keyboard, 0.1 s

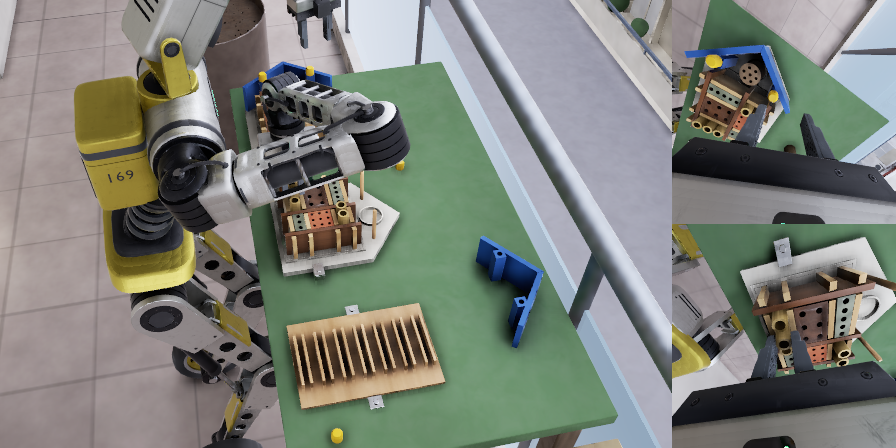R -100 1012 1013, 4 98 -20, 98 0 20, 20. L -61 941 1425, 1 100 0, 86 -1 51, 49. Base. Camera 1112, -1 74 67, 100 2 0

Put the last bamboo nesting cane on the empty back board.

R> f3 x20
